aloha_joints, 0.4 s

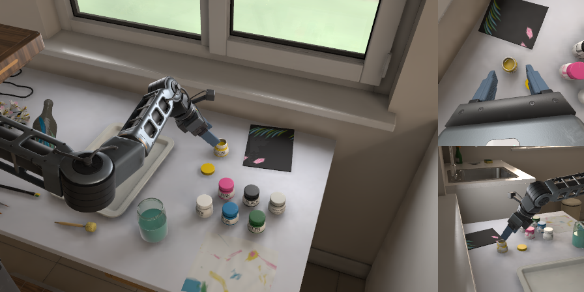R joints 101 83 -96 108 51 -69 -117, 709 -487 96, 36 -43 -83, -76 -65 1, 62. Torso joints 230. Camera -163 -840 932, 68 25 -68, 35 -94 0
[1.756, 1.455, -1.673, 1.881, 0.897, -1.212, -2.033, 0.66, 0.230]

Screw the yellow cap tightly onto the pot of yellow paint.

[1.727, 1.539, -1.650, 1.687, 1.359, -1.346, -2.412, 0.66, 0.230]
